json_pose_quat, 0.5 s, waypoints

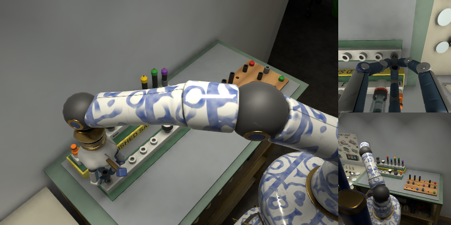R 499 422 99, 0 1 -100, 42 91 1, 15, tips 0 -15 146, 13 8 146, -13 7 146. Base. Camera 123 523 770, 48 -42 -77, -66 -75 -1
{"arm": {"position": [0.499, 0.422, 0.099], "rotation": [0.002, -0.214, -0.977, -0.006], "gripper": 0.015, "thumb": [0.000, -0.015, 0.146], "index": [0.013, 0.008, 0.146], "middle": [-0.013, 0.007, 0.146]}, "base": [0.000, 0.000, 0.000]}

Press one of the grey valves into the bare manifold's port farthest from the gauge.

{"arm": {"position": [0.498, 0.421, 0.090], "rotation": [0.009, -0.214, -0.977, -0.007], "gripper": 0.000, "thumb": [0.000, 0.004, 0.135], "index": [-0.012, -0.005, 0.128], "middle": [0.010, -0.007, 0.129]}}
